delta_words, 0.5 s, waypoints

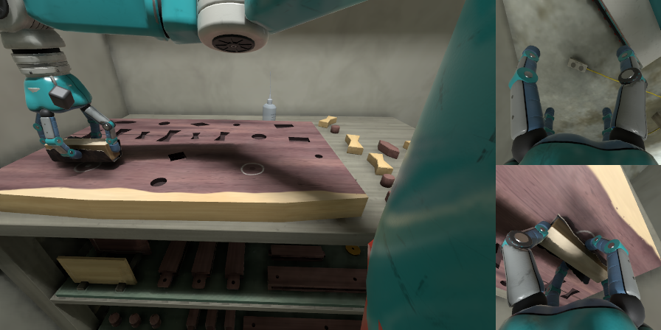R -306 162 346, 1 100 4, -100 0 3, 106, tips 0 -57 122, 22 0 122, 0 63 123, -23 0 123. L -205 662 -406, 0 100 0, 62 0 79, 126, tips 0 73 123, 73 0 123, 0 -73 123, -73 0 123. Base. Head -52 30. Camera 1040, 0 50 86, 100 0 0

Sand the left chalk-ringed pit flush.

R left 1 down 18 near 3 tipaway 0 close 15t500537494i465500475m500449494r537500474 L up 1 tipaway 0 B501500501 E503501
